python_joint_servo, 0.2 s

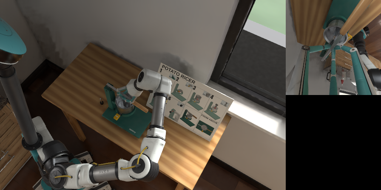R joints 133 38 -103 85 -38 90 26, 512 -24 246, -24 43 -87, -92 -39 6, 3, tips 0 -16 197, 3 2 199, -3 2 199. Torso joints 204. Base. Camera 204 -647 1500, 28 40 -88, 81 -59 -1
arm.servo_j([2.320, 0.656, -1.806, 1.477, -0.666, 1.564, 0.451])
arm.gripper.move(0.003)
arm.move_thumb(0.000, -0.016, 0.197)
arm.move_index(0.003, 0.002, 0.199)
arm.move_middle(-0.003, 0.002, 0.199)
torso.move(0.204)
base.move(0.000, 0.000, 0.000)

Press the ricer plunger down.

arm.servo_j([2.316, 0.657, -1.806, 1.485, -0.671, 1.557, 0.453])
arm.gripper.move(0.026)
arm.move_thumb(0.000, 0.001, 0.192)
arm.move_index(-0.016, -0.009, 0.187)
arm.move_middle(0.015, -0.008, 0.187)
